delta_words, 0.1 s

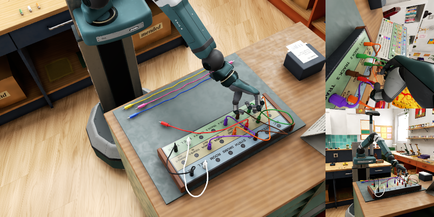R 230 1017 681, 5 72 -69, 100 0 7, 16, tips 17 25 107, 17 69 108, 6 43 74. Base. Camera 1147, -6 81 58, 100 7 0

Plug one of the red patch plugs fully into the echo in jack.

R left 18 up 21 away 20 ccw 1 tipleft 1 close 1t500500500i500499500m500501501 B500500500
